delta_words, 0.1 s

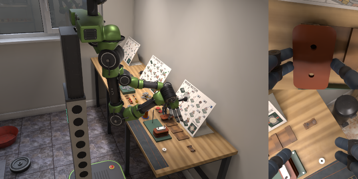R 303 789 1157, 42 91 2, -8 6 -100, 66, tips 0 -42 145, 12 41 147, -12 41 146. L 296 1034 1516, -4 100 -4, 35 -2 -94, 54, tips 0 34 145, 12 -37 146, -12 -36 147. Base. Camera 1074, 1 47 88, 100 -3 0

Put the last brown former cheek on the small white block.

R left 1 open 1t500500500i500501500m500500500 L left 18 up 33 near 51 tipaway 1 close 15t500492499i500503500m500512498 B500500500
